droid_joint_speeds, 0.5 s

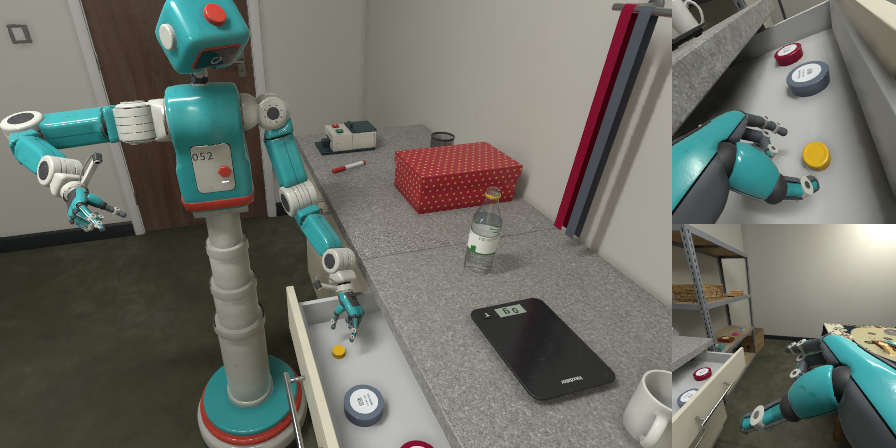R joints 104 99 -110 134 -127 13 -91, 325 -179 377, 34 77 -53, 94 -25 22, 47, tips 10 -8 81, 10 69 82, 4 28 49, -6 26 44, -14 26 40. L joints 15 11 13 59 31 -31 10, 385 233 51, 26 -39 -88, -84 -54 0, 31, tips 9 -3 82, 10 -59 83, 4 -29 49, -7 -27 44, -14 -26 40. Torso joints 433. Camera 1056 36 773, -82 22 -53, 26 97 0

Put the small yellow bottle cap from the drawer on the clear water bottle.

[0.00, 0.00, 0.01, 0.00, 0.01, 0.00, -0.01, 0.26, 0.000, 0.000, 0.000, 0.000, 0.000, 0.000, 0.000, 0.000, 0.000, 0.000, 0.000, 0.000, 0.000, 0.000, 0.000, 0.56, 0.05, -0.24, -1.27, 1.53, 0.50, -1.55, 0.54, 0.002, -0.004, 0.000, 0.001, 0.005, 0.001, 0.000, 0.000, 0.000, 0.000, 0.000, 0.000, 0.000, 0.000, 0.000, -0.001]
